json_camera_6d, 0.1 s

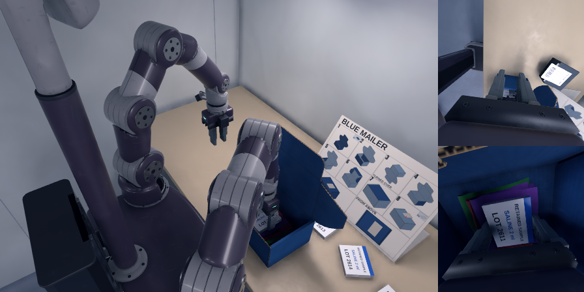R 153 248 1110, 3 76 65, -53 -54 65, 83. L -3 -25 1104, 2 76 65, 85 -35 39, 28. Base. Camera 951, -3 -75 -66
{"right": {"position": [0.153, 0.248, 1.110], "rotation": [-0.848, 0.363, -0.385, -0.529, -0.545, 0.651], "gripper": 0.083}, "left": {"position": [-0.003, -0.025, 1.104], "rotation": [-0.523, -0.545, 0.655, 0.852, -0.352, 0.387], "gripper": 0.028}, "base": [0.000, 0.000, 0.000]}

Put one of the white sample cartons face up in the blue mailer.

{"right": {"position": [0.153, 0.252, 1.113], "rotation": [-0.849, 0.363, -0.385, -0.528, -0.546, 0.651], "gripper": 0.080}, "left": {"position": [-0.003, -0.025, 1.104], "rotation": [-0.523, -0.546, 0.654, 0.852, -0.352, 0.387], "gripper": 0.028}, "base": [0.000, 0.000, 0.000]}
